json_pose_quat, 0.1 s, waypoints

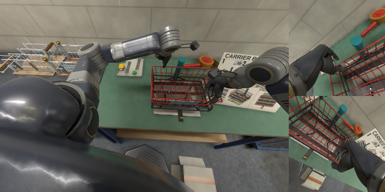R 446 -111 208, -24 -13 -96, 88 40 -28, 30, tips 15 24 124, 21 70 125, 4 69 125, -13 70 122, -27 72 109. L 557 151 206, 2 0 -100, -91 -41 -2, 9, tips 15 -30 124, 16 -64 126, 7 -44 74, -10 -40 66, -22 -39 60. Base. Head 28 58. Camera 95 32 618, 47 24 -85, 46 -89 0
{"right": {"position": [0.446, -0.111, 0.208], "rotation": [0.066, -0.535, -0.833, 0.124], "gripper": 0.030, "thumb": [0.015, 0.024, 0.124], "index": [0.021, 0.070, 0.125], "middle": [0.004, 0.069, 0.125], "ring": [-0.013, 0.070, 0.122], "little": [-0.027, 0.072, 0.109]}, "left": {"position": [0.557, 0.151, 0.206], "rotation": [0.004, -0.840, 0.542, -0.008], "gripper": 0.009, "thumb": [0.015, -0.030, 0.124], "index": [0.016, -0.064, 0.126], "middle": [0.007, -0.044, 0.074], "ring": [-0.010, -0.040, 0.066], "little": [-0.022, -0.039, 0.060]}, "base": [0.000, 0.000, 0.000], "head": [0.481, 1.014]}

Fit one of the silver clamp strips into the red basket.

{"right": {"position": [0.458, -0.137, 0.231], "rotation": [0.047, -0.474, -0.873, 0.105], "thumb": [0.015, 0.023, 0.124], "index": [0.021, 0.069, 0.125], "ring": [-0.013, 0.071, 0.122], "little": [-0.027, 0.073, 0.109]}, "left": {"position": [0.577, 0.193, 0.210], "middle": [0.007, -0.044, 0.073], "ring": [-0.010, -0.040, 0.065], "little": [-0.021, -0.039, 0.060]}, "base": [0.001, 0.000, -0.001], "head": [0.474, 1.009]}
